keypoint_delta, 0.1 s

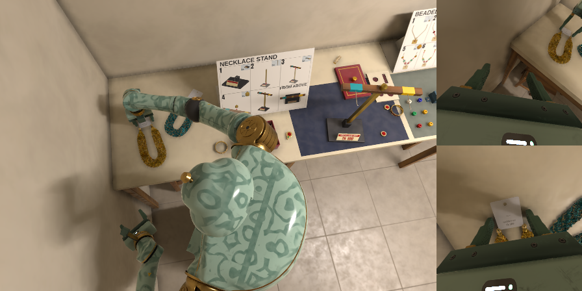R -352 1274 573, -1 100 -1, 94 1 33, 69. L -337 1178 106, -52 62 58, 75 0 66, 79. Base. Camera 2109, 0 94 33, 100 0 0

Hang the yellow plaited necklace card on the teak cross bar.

R500504499499501500499501500 L500500500 B500500500
